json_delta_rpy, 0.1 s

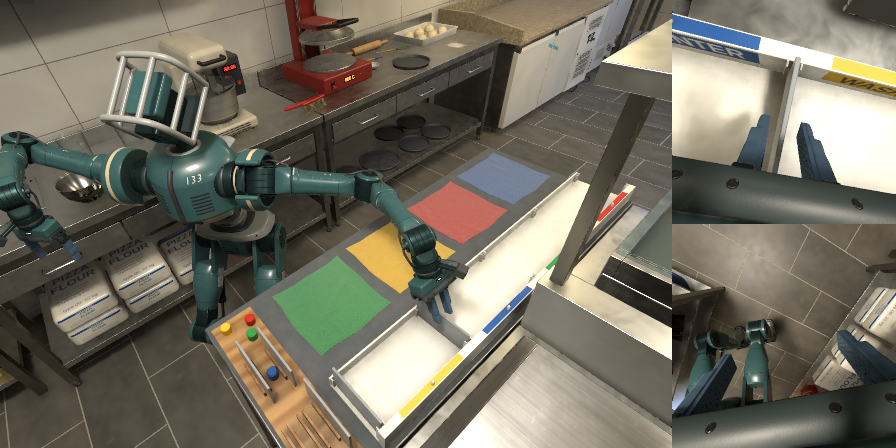R 312 -323 184, 0 0 -100, 0 -100 0, 110. L 317 746 86, 28 32 -90, 76 -65 1, 30. Base. Camera 891 655 876, -73 -19 -65, -18 98 -9

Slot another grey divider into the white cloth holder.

{"left": {"position": {"x": 2.7, "y": -3.3, "z": 11.2}}}
